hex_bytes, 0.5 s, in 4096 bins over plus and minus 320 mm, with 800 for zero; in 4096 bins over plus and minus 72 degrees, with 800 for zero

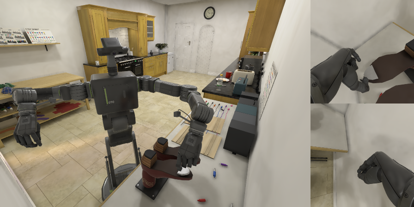R -544 453 514, 0 100 0, 36 0 -93, 0, tips 15 41 124, 21 51 126, 4 50 125, -12 51 122, -27 53 110. L 118 485 424, 0 100 0, 55 0 83, 35, tips 15 -12 111, 15 -82 112, 6 -43 74, -10 -40 66, -22 -39 60. Base. Camera 778, 0 44 90, 100 0 0

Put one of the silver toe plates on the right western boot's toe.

80E7F67F9800800800FF080080080080080080080080080080080080080080080080C82E8DC800800800A22800800800800800800800800800800800800800800800800800800
